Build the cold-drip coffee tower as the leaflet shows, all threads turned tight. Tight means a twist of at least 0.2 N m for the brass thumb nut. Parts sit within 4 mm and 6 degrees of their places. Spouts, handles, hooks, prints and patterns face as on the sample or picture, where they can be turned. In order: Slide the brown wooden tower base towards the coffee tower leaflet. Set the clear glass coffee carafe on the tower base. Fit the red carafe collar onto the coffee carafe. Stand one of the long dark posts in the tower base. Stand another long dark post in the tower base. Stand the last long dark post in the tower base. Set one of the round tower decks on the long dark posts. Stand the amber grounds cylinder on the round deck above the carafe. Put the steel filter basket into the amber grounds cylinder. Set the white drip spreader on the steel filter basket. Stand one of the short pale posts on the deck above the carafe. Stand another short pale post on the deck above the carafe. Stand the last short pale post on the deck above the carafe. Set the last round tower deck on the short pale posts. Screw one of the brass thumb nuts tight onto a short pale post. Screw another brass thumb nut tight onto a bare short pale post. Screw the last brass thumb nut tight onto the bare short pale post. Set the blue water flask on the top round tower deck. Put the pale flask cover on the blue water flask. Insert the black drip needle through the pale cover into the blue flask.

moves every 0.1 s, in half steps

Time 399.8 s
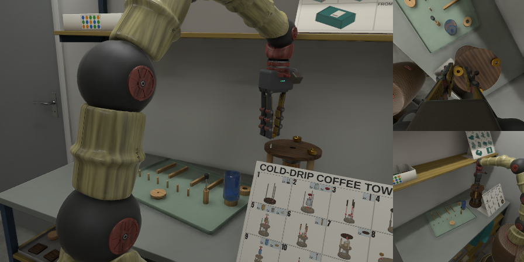C516 R561566478500600501589500546026e497471397

R498514497
R499518496
R501512497
R499510498
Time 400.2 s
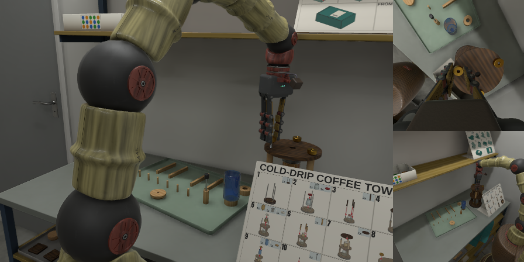C516 R561570478500600501589500546026e497472397

R497508499
R496510498
R496514498
R497510499
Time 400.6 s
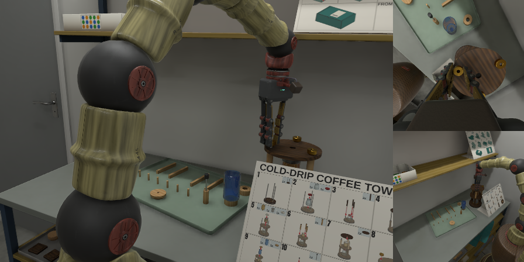C516 R561573478500600501589499546027e498472398

hold
hold
R497500499500544500500
R497498499501590502500
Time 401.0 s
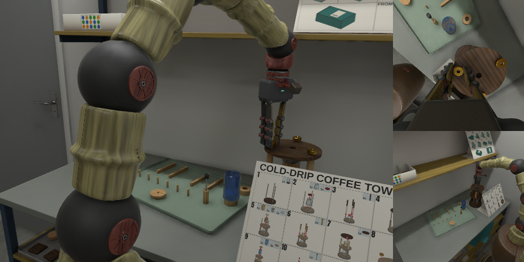C516 R561573478501600500593499537026e498473398

R496498501501612502500
R494498499501614502500
R494498499501614502500
R494498499502616503500
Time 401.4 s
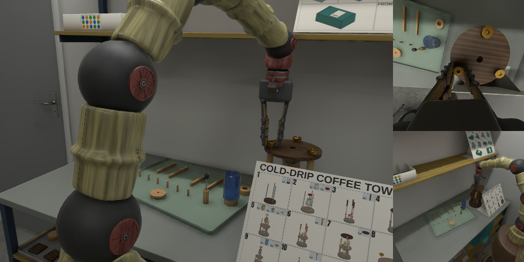C516 R562573478501600500591499459026e498472398

R494498499502616503500
R494498499502614503500
R494498502502614503500
R494498502502616503500
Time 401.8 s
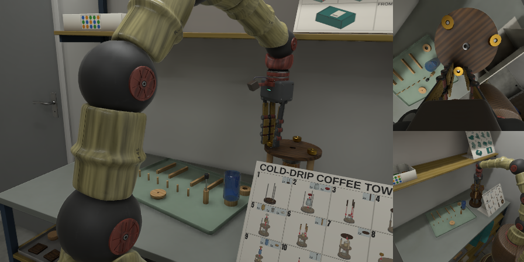C516 R562573478501600500533500405026e498473398

R494498502503616501500
R494498502503614501500
R494498502504614502500
R494498502502614503500
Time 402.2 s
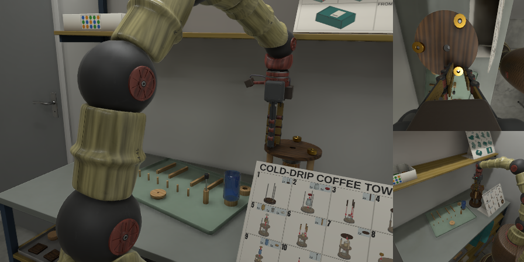C516 R562573478501600500453500412026e498473398

R495498503502616503500
R495498503503616501500
R495498503503614501500
R497498502504614502500
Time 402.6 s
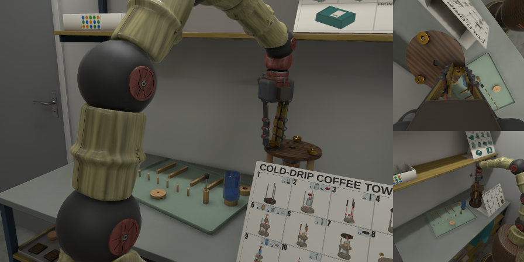C516 R561573478501600500404501473026e498473398

R497498502504614502500
R497498502503608501500
R497498502501570502500
R497498502501528502500
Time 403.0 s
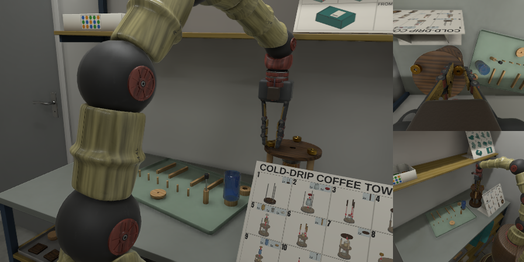C516 R561573478501600500409501541026e498473398

hold
R497498502503502501500
hold
R497498502503500501511
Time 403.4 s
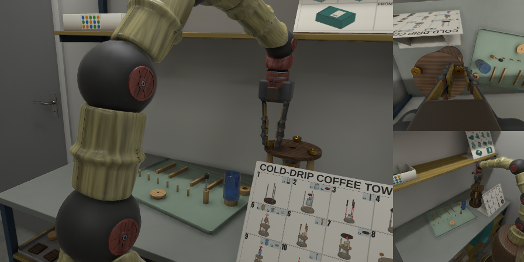C516 R561573478500600500410500543026e498473398

hold
R497498502503498501500
R497498502502492499500
R497498502502478499500
R496496498500442500500
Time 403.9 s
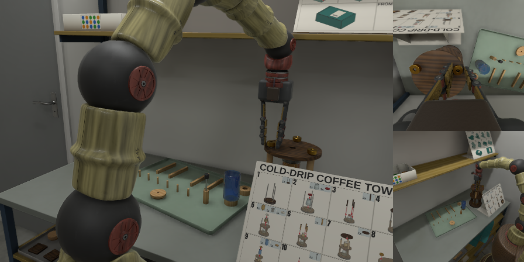C516 R561573479501600500407501536035e498473398

R497494495500408500500
R497494495500390500500
R498496497502386499500
R499496498501386497500
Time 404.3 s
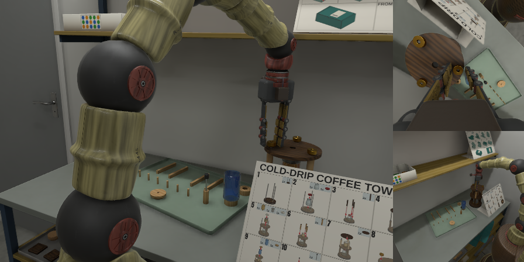C516 R561573478500600501406500465038e498473398

R499496498499386498500
R496496498499386498500
R497496499499386498500
R498496497501386497500
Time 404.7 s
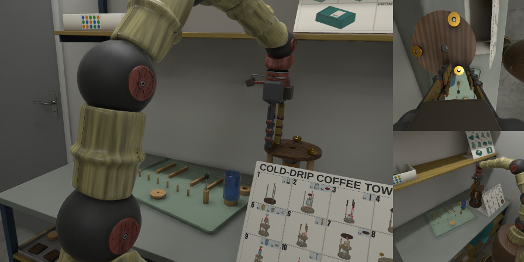C516 R561573478500600500461501408038e498473398

R498496497499386498500
R498496497499386498500
R497498499499386498500
R497498499500386500500
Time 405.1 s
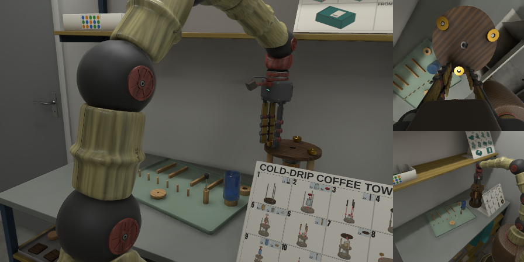C516 R561573478501600500541500409038e498473398

R497496499499386498500
R499496498501386497500
R496496498501386497500
R498496497499386498500
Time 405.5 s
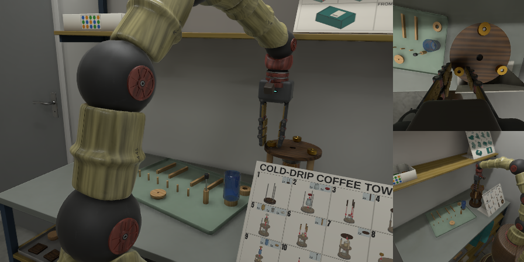C516 R561573478500600501595500468038e498473398

R496496498499386498500
R497496499499386498500
R497496499499386498500
R499496498501386497500
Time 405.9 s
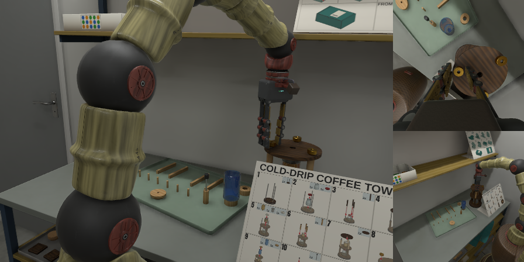C516 R561573478500600500588500547038e498473398

R498496497502386499500
R498496497499386498500
R496496498499386498500
R497498499499386498500
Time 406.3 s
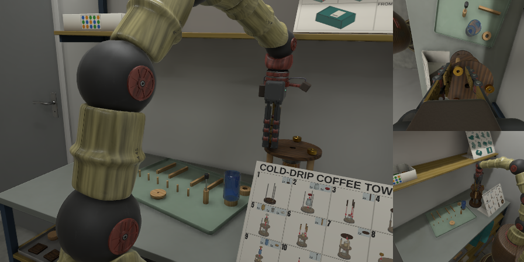C516 R561573478500600500525500597038e498473398

R497496499501386497500
R498496497501386497500
R498496497500392500500
R498496497500430500500
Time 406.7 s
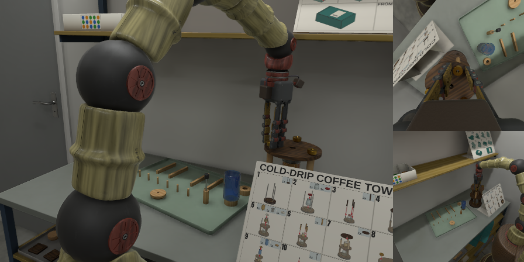C516 R561573478500600501448500585038e498473398

hold
hold
hold
R497498499500502500481
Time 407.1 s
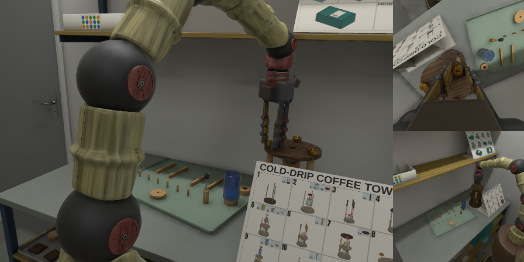C516 R561573478500600501438499579038e498473398

R497498499
R497496499500504500500
R498496497500514500500
R498496497500552500500
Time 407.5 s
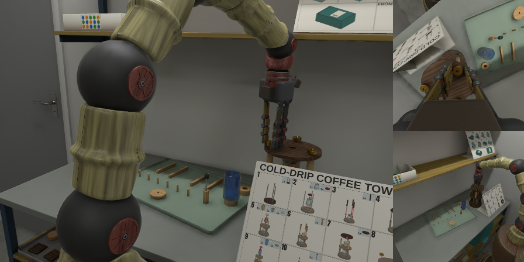C516 R561573478500600501445500584032e498473398

R498496497500590500500
R496496501501610502500
R496496501501616502500
R496496501501616502500
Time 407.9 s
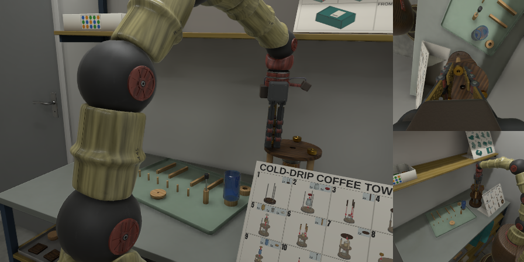C516 R562573478500600500520500598026e498473398

R496496501501616502500
R496496501501614502500
R496496501501614502490
R496496501503616501500
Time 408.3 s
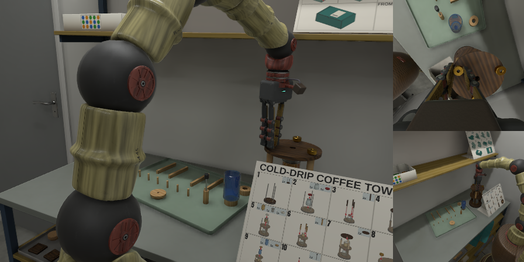C516 R562573478501600500585499552026e498473398

R496496501503616501500
R496496501502614503500
R496496501502614503500
R497496502504616502500
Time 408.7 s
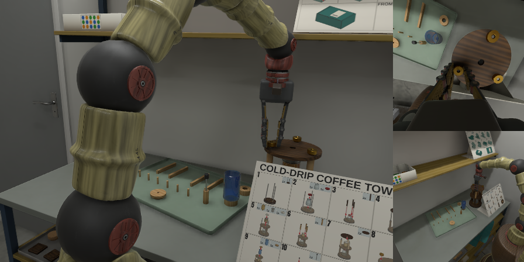C516 R561573478501600500596499472026e498473398

R497496502504616502500
R497496502504616502500
R497496502502614503500
R497496502504614502500
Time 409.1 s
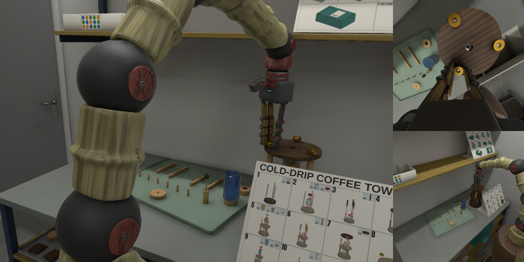C516 R561573478500600499545499411026e498473398

R497496502504616502500
R497496502503616501500
R497496502504616502500
R496496501503614501500
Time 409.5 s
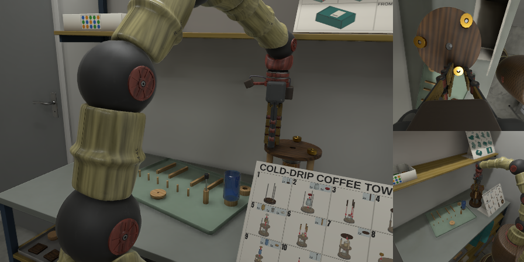C516 R561573478500600499464500407026e498473399

R496496501503614501500
R496496501503616501500
R496496501503616501500
R496496501503614501500
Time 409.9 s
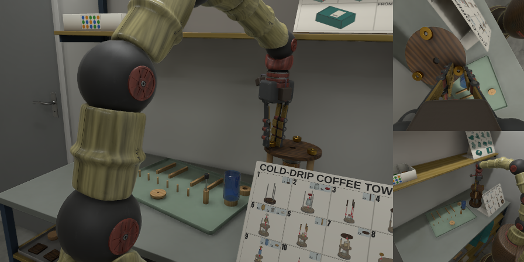C516 R561573478500600500407500463026e498473398

R496496501503614501500
R496496501503616501500
R496496501503608501500
R496496501503570501500
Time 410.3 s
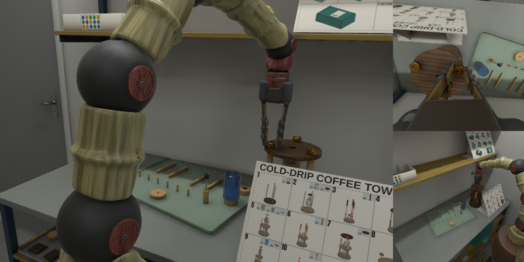C516 R561573478501600500408500539026e498473398

hold
hold
hold
R496496501500498500511
hold
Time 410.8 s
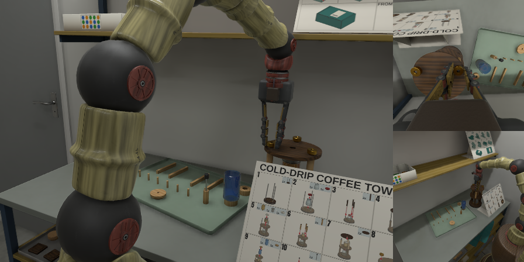C516 R561573478501600500410501543026e498473398

R496496501501490502500
R496496501501476502500
R497496499502442499500
R499496498501408497500
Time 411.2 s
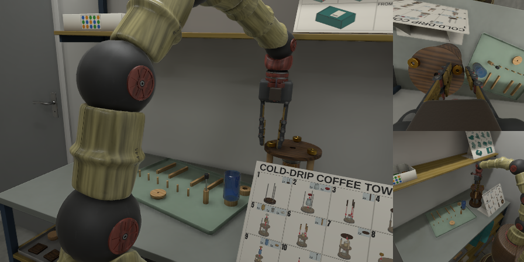C516 R561573478500600501401500516037e498473398

R499496496501390497500
R498496497499386498500
R498496497499386498500
R497496499499386498500
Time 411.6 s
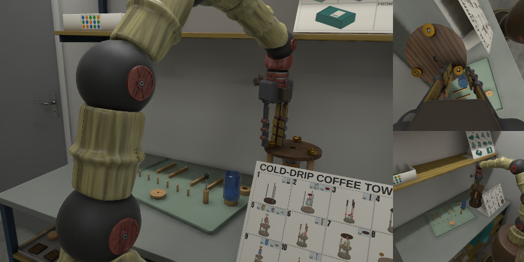C516 R561573478501600501421501439037e498473398

R497496499499386498500
R496496498499386498500
R498496497500386500500
R498496497500386500500
